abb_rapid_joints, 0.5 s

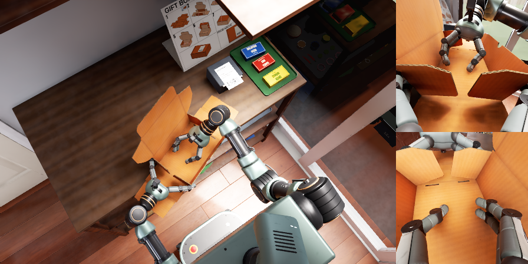R joints 14 0 93 52 -104 2, 475 -54 882, -5 77 -63, 98 16 12, 49, tips 0 -34 145, 12 33 147, -12 33 147. L joints -11 -5 109 64 -73 15, 440 8 899, 36 -89 -29, -93 -38 1, 126, tips 0 101 126, 12 -99 131, -12 -92 135. Torso joints 719. Base. Camera 158 93 2089, 28 -20 -94, -56 -83 1
T_ROB_R: MoveAbsJ [14.3,-0.3,92.8,52.5,-103.6,2.0], vmax, fine, tool0;
T_ROB_R: g_MoveTo 49.5;
T_ROB_R: Set_thumb [0.0,-33.9,145.4];
T_ROB_R: Set_index [11.5,32.6,146.5];
T_ROB_R: Set_middle [-11.5,32.6,146.6];
T_ROB_L: MoveAbsJ [-10.7,-5.3,109.5,64.1,-73.5,15.4], vmax, fine, tool0;
T_ROB_L: g_MoveTo 126.1;
T_ROB_L: Set_thumb [0.0,101.2,125.9];
T_ROB_L: Set_index [11.5,-99.3,130.6];
T_ROB_L: Set_middle [-11.5,-92.2,134.9];
Set_torso [718.7];
Set_base [0.0,0.0,0.0];

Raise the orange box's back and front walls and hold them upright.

T_ROB_R: MoveAbsJ [13.6,-0.7,91.8,51.0,-102.5,0.3], vmax, fine, tool0;
T_ROB_R: g_MoveTo 53.5;
T_ROB_R: Set_thumb [0.0,-37.9,146.4];
T_ROB_R: Set_index [11.5,32.2,146.4];
T_ROB_R: Set_middle [-11.5,32.6,146.3];
T_ROB_L: MoveAbsJ [-10.2,-5.7,109.3,63.5,-73.9,16.0], vmax, fine, tool0;
T_ROB_L: Set_thumb [0.0,68.9,144.4];
T_ROB_L: Set_index [11.5,-70.6,144.7];
T_ROB_L: Set_middle [-11.5,-62.6,147.5];
Set_torso [717.6];
